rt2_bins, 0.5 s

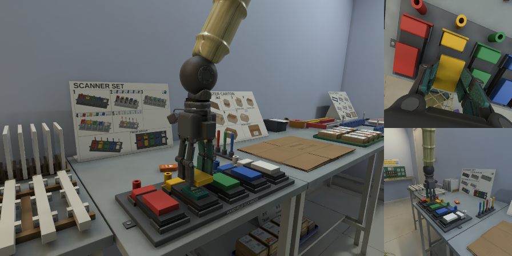R 559 -44 87, 0 0 -100, -6 -100 0, 49. Base. Camera 187 332 297, 71 -68 -19, -69 -72 2

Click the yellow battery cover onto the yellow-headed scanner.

0 122 135 121 127 129 120 162 128 128 128
